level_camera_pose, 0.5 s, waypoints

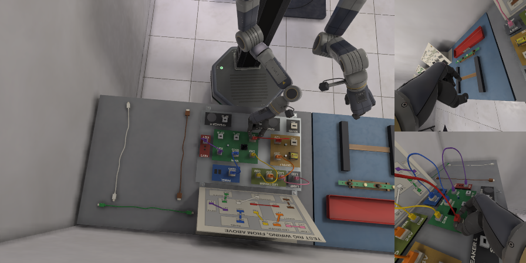R 257 1152 264, -8 73 -68, -100 -3 9, 8, tips 15 30 124, 16 61 126, 7 45 62, -10 43 55, -22 42 51. L 588 977 331, 32 94 12, -33 0 94, 22, tips 15 -21 124, 15 -73 125, 6 -43 74, -10 -40 66, -21 -40 59. Base. Camera 1206, 1 97 24, 100 -1 0
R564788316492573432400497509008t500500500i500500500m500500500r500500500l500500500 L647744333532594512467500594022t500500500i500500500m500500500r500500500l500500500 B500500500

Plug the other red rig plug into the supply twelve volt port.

R563789316492573432400498509000t501510498i502489497l501499501 Li500499500m500500499l500500499
